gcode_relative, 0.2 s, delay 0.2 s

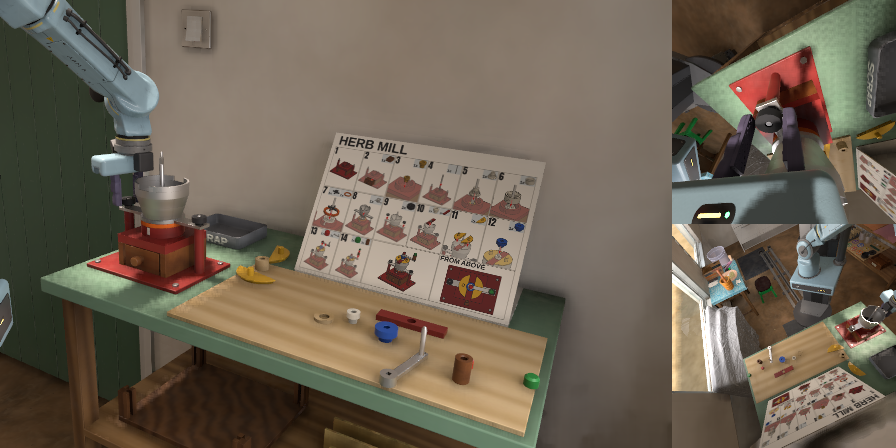R 344 496 123, -1 0 -100, 81 59 0, 33. Base. Camera 410 -625 429, 29 91 -30, 96 -28 7

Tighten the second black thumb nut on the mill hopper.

G91 G1 X-6.1 Y1.1 Z-0.3 A0.0 B0.0 C24.7 S33.2
